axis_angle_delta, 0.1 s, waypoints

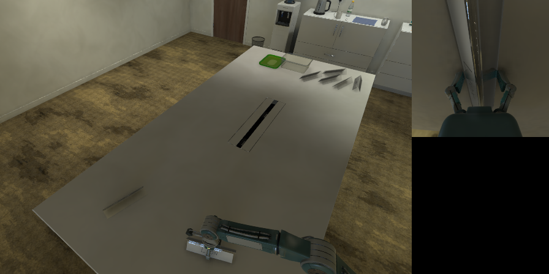R 643 39 5, 1 1 -100, 14 -99 -1, 57. Base. Camera 493 418 1044, 30 -67 -68, -91 -41 0

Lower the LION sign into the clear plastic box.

rotation: -0.36 0.42 0.84 0.6; gripper: 4.7
base: 0.0 0.0 0.0
